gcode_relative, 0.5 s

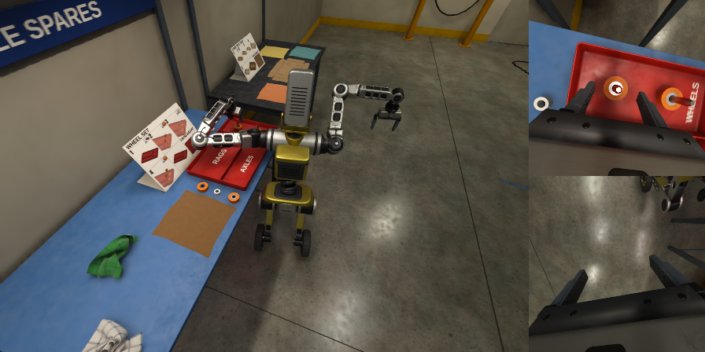R 246 -512 141, 0 0 -100, 0 100 0, 110. L 278 379 93, 43 -10 -90, -24 -97 -1, 74. Base. Camera -1015 13 1005, 67 9 -74, 14 -99 0

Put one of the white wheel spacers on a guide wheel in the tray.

T2 G91 G1 X-13.2 Y63.5 Z10.6 A-0.2 B-0.1 C0.2 S50.9
